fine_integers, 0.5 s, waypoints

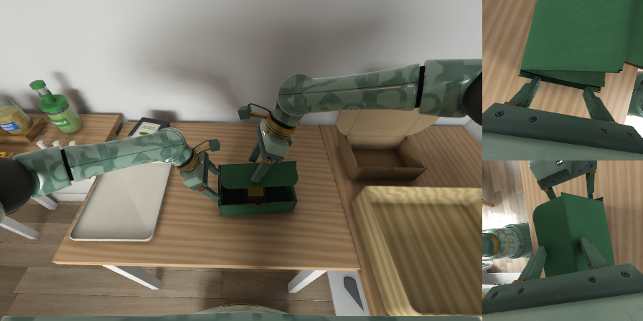R 452 -36 198, -18 37 -91, 98 7 -17, 64. L 472 79 86, 3 -46 -89, -100 -7 0, 80. Base. Head 0 52. Camera 114 0 654, 62 0 -78, 0 -100 0
45220,-3628,19785,-19023,-19688,-2010,6408,47237,7910,8607,20242,-18938,4918,8005,0,0,0,1,9018

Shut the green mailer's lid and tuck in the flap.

44966,-3821,18055,-19512,-20595,-3691,5729,47264,7910,7670,20297,-18977,4864,8005,5,-7,-1,-18,9020
